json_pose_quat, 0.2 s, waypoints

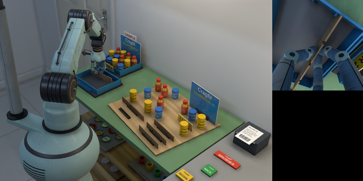R 583 231 55, -3 3 -100, 94 -34 -3, 0, tips 0 -9 147, 6 5 146, -6 5 146. Base. Camera -823 -794 1064, 73 40 -55, 48 -88 0
{"arm": {"position": [0.583, 0.231, 0.055], "rotation": [0.018, -0.819, -0.574, 0.004], "gripper": 0.000, "thumb": [0.000, -0.009, 0.147], "index": [0.006, 0.005, 0.146], "middle": [-0.006, 0.005, 0.146]}, "base": [0.000, 0.000, 0.000]}

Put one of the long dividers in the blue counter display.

{"arm": {"position": [0.583, 0.230, 0.045], "rotation": [0.014, -0.819, -0.574, 0.009], "thumb": [0.000, 0.003, 0.140], "index": [-0.006, -0.004, 0.138], "middle": [0.006, -0.004, 0.138]}}
